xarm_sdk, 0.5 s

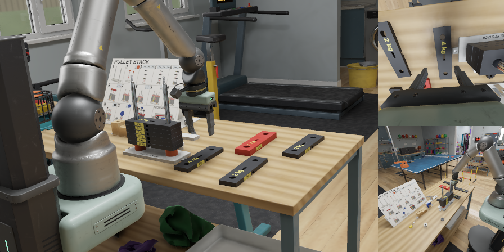R 502 16 884, 7 0 -100, -1 100 0, 68. Base. Camera -554 -801 1294, 74 61 -28, 61 -79 -9
arm.set_servo_cartesian([501.5, 16.2, 884.0, -179.8, 3.8, -179.7])
arm.set_gripper_position(525)
base.move(0.0, 0.0, 0.0)

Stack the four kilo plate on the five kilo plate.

arm.set_servo_cartesian([501.2, 28.0, 847.4, -179.8, 4.2, -179.1])
